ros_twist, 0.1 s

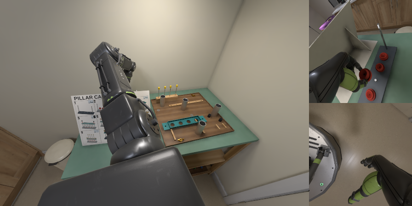R 122 -332 438, -71 23 -67, 61 -28 -74, 96, tips 15 -12 123, 21 106 124, 4 106 125, -13 107 122, -28 104 102. L -7 715 960, -3 5 -100, 73 68 1, 15, tips 15 -25 124, 15 -65 125, 7 -45 63, -10 -43 56, -22 -42 51. Base. Head 73 42. Camera 44 82 1426, 22 71 -67, 96 -29 0

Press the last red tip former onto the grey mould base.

right_twist: {linear: {x: 0.000, y: 0.000, z: 0.000}, angular: {x: 0.00, y: 0.00, z: 0.00}}
right_gripper: {position: 0.096}
right_thumb: {thumb_x: 0.000, thumb_y: 0.000, thumb_z: 0.000}
right_index: {index_x: 0.000, index_y: 0.000, index_z: 0.000}
right_middle: {middle_x: 0.000, middle_y: 0.000, middle_z: 0.000}
right_ring: {ring_x: 0.000, ring_y: 0.000, ring_z: 0.000}
right_little: {little_x: 0.000, little_y: 0.000, little_z: 0.000}
left_twist: {linear: {x: 0.004, y: -0.002, z: -0.006}, angular: {x: 0.00, y: 0.00, z: 0.00}}
left_gripper: {position: 0.000}
left_thumb: {thumb_x: 0.000, thumb_y: 0.000, thumb_z: 0.000}
left_index: {index_x: 0.000, index_y: 0.000, index_z: 0.000}
left_middle: {middle_x: 0.000, middle_y: 0.000, middle_z: 0.000}
left_ring: {ring_x: 0.000, ring_y: 0.000, ring_z: 0.000}
left_little: {little_x: 0.000, little_y: 0.000, little_z: 0.000}
cmd_vel: {linear: {x: 0.000, y: 0.000}, angular: {z: 0.00}}
head: {pan: 0.00, tilt: 0.00}
